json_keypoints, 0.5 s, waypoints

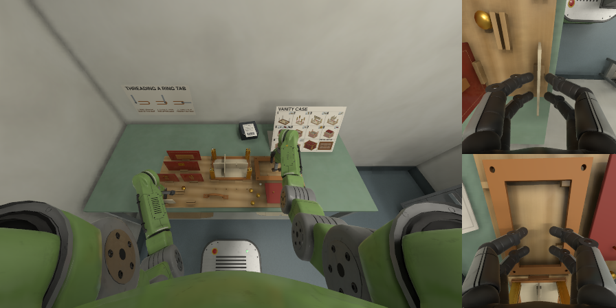R 565 -268 65, -1 0 -100, -100 0 1, 34, tips 19 -25 146, 18 25 147, -18 25 146, -18 -25 146. L 353 369 63, 0 15 -99, -100 0 0, 17, tips 18 17 146, 18 -17 146, -18 -17 146, -18 17 146. Base. Head 0 56. Camera 104 0 872, 56 0 -83, 0 -100 0
{"right": {"points": [566.1, -268.0, 185.1, 592.3, -267.4, 64.9, 538.2, -267.6, 65.3], "thumb": [18.5, -25.3, 146.2], "index": [18.4, 24.8, 146.6], "middle": [-18.4, 25.0, 146.2], "ring": [-18.4, -25.0, 146.2]}, "left": {"points": [352.4, 351.6, 182.2, 334.2, 369.1, 63.4, 371.3, 369.2, 63.5], "thumb": [18.1, 16.5, 146.2], "index": [18.4, -16.5, 146.2], "middle": [-18.4, -16.9, 146.4], "ring": [-18.4, 17.1, 146.4]}, "base": [0.0, 0.0, 0.000], "head": [0.001, 0.978]}

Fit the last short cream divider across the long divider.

{"right": {"points": [566.3, -267.8, 185.1, 592.4, -267.3, 64.9, 538.3, -267.5, 65.3], "thumb": [18.5, -25.2, 146.2], "index": [18.4, 25.7, 146.5], "middle": [-18.4, 25.0, 145.8], "ring": [-18.4, -25.0, 145.8]}, "left": {"points": [352.6, 351.8, 182.2, 341.4, 369.4, 63.4, 364.6, 369.4, 63.5], "thumb": [18.1, 8.9, 146.1], "index": [18.4, -9.3, 146.2], "middle": [-18.4, -7.9, 146.5], "ring": [-18.4, 8.1, 146.5]}, "base": [-0.1, 0.0, 0.000], "head": [0.003, 0.978]}
